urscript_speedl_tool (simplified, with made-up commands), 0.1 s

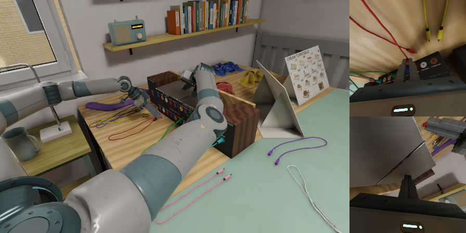R 28 416 974, -31 56 77, -84 -54 6, 0. L -132 556 917, 57 82 9, -15 0 99, 10. Base. Camera 595, -3 53 85, 100 7 0

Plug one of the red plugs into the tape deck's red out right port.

right: speedl(in_tool([0.000, 0.000, 0.000, 0.00, 0.00, 0.00]), a=5)
right: rq_move(241)
left: speedl(in_tool([-0.076, -0.042, -0.073, -0.33, 0.02, -0.52]), a=5)
left: rq_move(255)
set_base([0.000, 0.000, 0.00])
